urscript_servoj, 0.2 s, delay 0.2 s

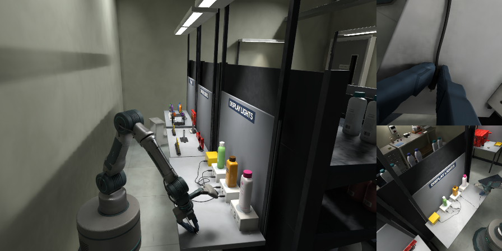R joints 84 20 116 31 35 9, 154 -505 11, 32 -17 -93, 82 -44 36, 9. Torso joints 55. Base. Camera -543 -1043 776, 73 62 -29, 65 -76 2
servoj([1.4727, 0.3535, 2.0286, 0.5419, 0.6193, 0.1624])
rq_move(228)
set_torso([0.055])
set_base([0.000, 0.000, 0.0000])

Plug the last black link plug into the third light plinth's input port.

servoj([1.4671, 0.3431, 2.0248, 0.5183, 0.6231, 0.1892])
rq_move(240)
